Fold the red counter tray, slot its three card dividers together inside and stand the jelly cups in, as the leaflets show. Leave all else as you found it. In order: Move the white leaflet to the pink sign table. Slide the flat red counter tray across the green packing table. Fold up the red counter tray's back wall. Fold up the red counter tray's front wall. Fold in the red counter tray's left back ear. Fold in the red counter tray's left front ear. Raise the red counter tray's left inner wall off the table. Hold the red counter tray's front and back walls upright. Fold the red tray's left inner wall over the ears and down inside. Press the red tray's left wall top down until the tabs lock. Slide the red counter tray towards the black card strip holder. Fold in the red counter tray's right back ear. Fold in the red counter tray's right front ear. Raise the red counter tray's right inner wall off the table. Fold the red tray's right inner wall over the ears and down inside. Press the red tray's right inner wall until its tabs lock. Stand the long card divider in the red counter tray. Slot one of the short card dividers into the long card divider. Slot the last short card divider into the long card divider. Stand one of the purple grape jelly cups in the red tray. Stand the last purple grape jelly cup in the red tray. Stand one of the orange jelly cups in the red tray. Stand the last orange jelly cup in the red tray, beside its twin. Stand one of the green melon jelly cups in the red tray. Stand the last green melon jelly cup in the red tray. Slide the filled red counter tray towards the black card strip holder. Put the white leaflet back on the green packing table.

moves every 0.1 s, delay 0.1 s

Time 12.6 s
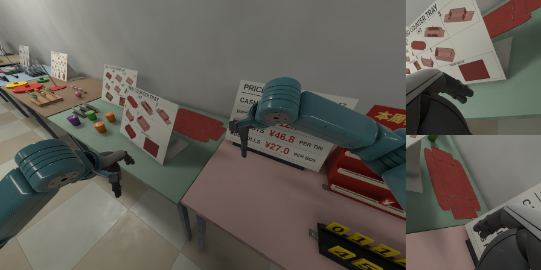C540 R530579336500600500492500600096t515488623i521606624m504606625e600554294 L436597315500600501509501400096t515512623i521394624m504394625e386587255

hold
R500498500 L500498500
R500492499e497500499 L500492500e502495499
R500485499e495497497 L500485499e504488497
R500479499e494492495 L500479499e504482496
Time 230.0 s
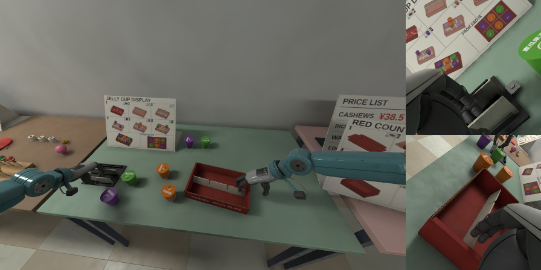C540 R549633319505600498404505528080t515499625i521594626m504594625e620549277 L383637337502599513488514402014t515468625i521439626m504438625e368563242

L500500500t500495500i500506500m500505500
Lt500495500i500506500m500505500
Lt500495500i500506500m500505500
Lt500495500i500505500m500505500
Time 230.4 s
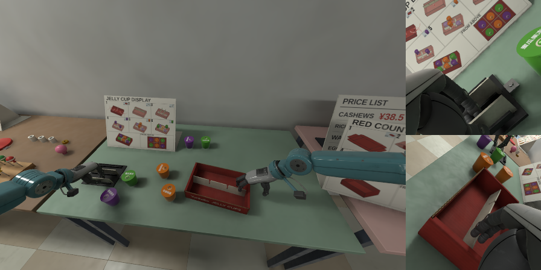C540 R549633319505600498404505528080t515499625i521594626m504594625e620549277 L383637337502599513488514402002t516463625i521446626m504444626e368563242

Lt500498500i500503499
L500499500t500493497i499507497m500502498
L500494500t501485494i499510495m500503497
L500485500t502479491i499512494m500504497
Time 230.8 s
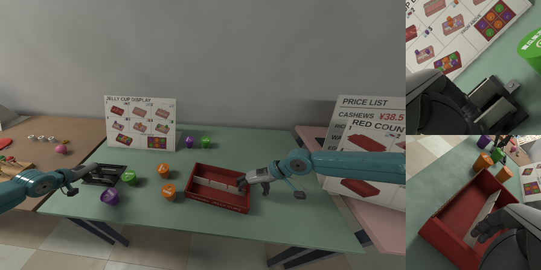C540 R549633319505600498404505528080t515499625i521594626m504594625e620549276 L383636337502599513488514402000t515462625i521450626m504448624e368563242

L500472499i499511495
L500462500i499511495m500502499
L502459500t503480492i499509495m500503499
L506461500500501500500i499509495
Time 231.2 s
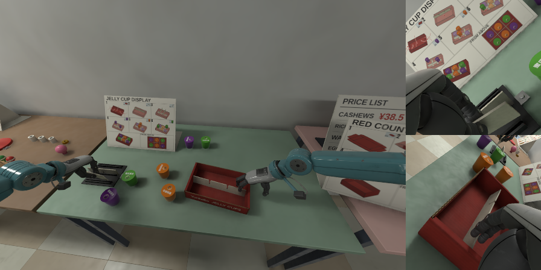C540 R549633319505600498404505528080t515499625i521594626m504594625e620549277 L383622338502599514488514402000t514462624i521451625m504447624e366557239

L518472498500507500500
L531484497500513500500
L541494497499517500500
L546499497499519499500
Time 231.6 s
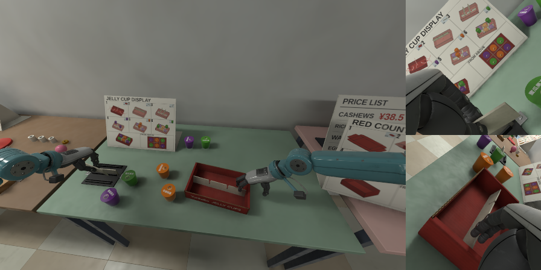C540 R549633319505600498404505528080t515499625i521594626m504594625e620549277 L395614336503599513473514405000t514462624i520451625m504447624e365556240

L548501497500520499500
L549501496500520499500
L549501496499520500500
L549501497499519500500e508507520
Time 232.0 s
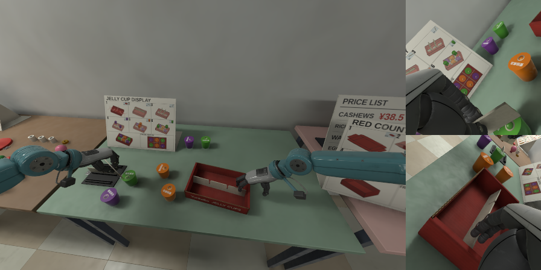C540 R549633319505600498404505528080t515499625i521594626m504594625e620549277 L413614335507599511450513415000t514462624i520451625m504447624e367558244

L549501497500519499500
L549501496500520499500
L548501496499520499500t505480492
L548501497499519500500
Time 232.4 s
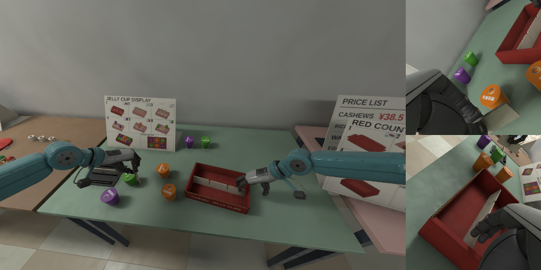C540 R549633319505600498404505528080t515499625i521594626m504594625e620549277 L436615333511599508426513435000t514462624i520451625m504447624e373564255

L549501497499519500500
L549501496500519499500
L548501496500519499500e523508529
L548501496500520500500e526506530
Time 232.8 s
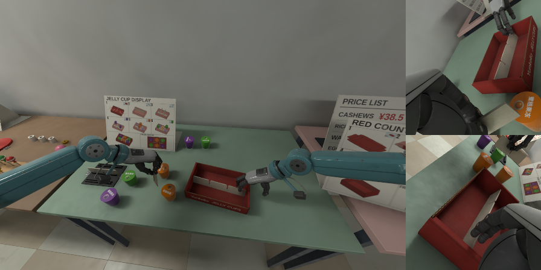C540 R549633319505600498404505528080t515499625i521594626m504594625e620549277 L456616331513599504410513458000t514462624i520451625m504447624e381568267

L549500497499520500500e530507531
L549501497499519499500e533508530
L549501497500519499500e536506529
L548501497500519500500
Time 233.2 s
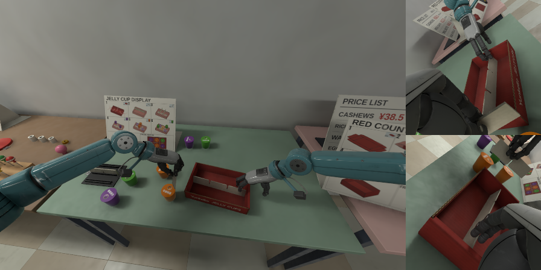C540 R549633319505600498404505528080t515499625i521594626m504594625e620549277 L477616329513599499402513485000t514462624i520451625m504447624e395571279

L549500496500519500500
L549500496500519499500
L548502497500519499500
L544504497500518500500
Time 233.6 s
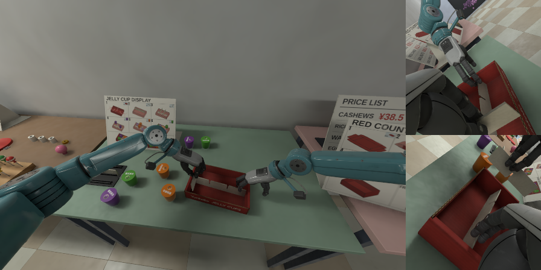C540 R549633319505600498404505528080t515499625i521594626m504594625e620549277 L495616327513599496401514509000t514462624i520451625m504447624e409572287

L531511498500512500500
L516517499500506500500
L505514500
L501506500
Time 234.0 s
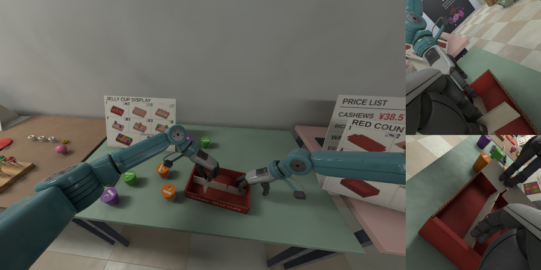C540 R549633319505600498404505528080t515499625i521594626m504594625e620549277 L506622326512599493404513524000t514462624i520451625m504447624e426574291

Lt505479492i500509496m500503499
hold
hold
L500500500502496503500
